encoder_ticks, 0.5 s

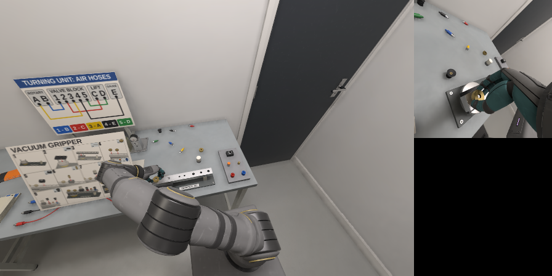R joints -85 41 -37 86 -10 76 119, 363 305 937, 1 0 -100, 45 -89 0, 21, tips 13 20 104, 18 53 105, 3 54 105. Torso joints 545. Base. Camera 18 143 1518, 68 -15 -72, -21 -98 0
1086,2516,1627,3027,1933,2911,3403,21,13,20,104,18,53,105,3,54,105,545,0,0,2048

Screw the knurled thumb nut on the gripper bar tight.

1123,2570,1628,2939,2000,3013,3473,6,16,30,102,17,44,102,4,49,103,545,0,0,2048
